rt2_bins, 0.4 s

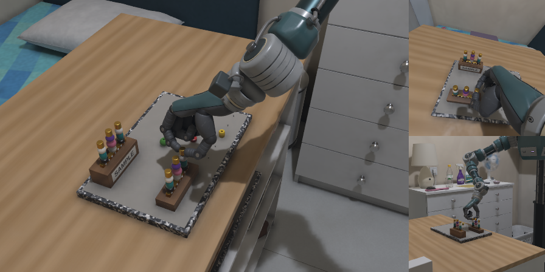R 534 -18 76, 7 40 -91, 98 -18 0, 2, tips 18 33 106, 19 56 108, 6 44 69, -10 41 61, -22 40 55. Base. Camera 276 401 571, 33 -66 -68, -90 -45 -1

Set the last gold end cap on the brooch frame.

0 128 128 128 128 128 128 241 128 125 129 127 131 129 128 128 128 128 128 128 128 128 128 128 128 128
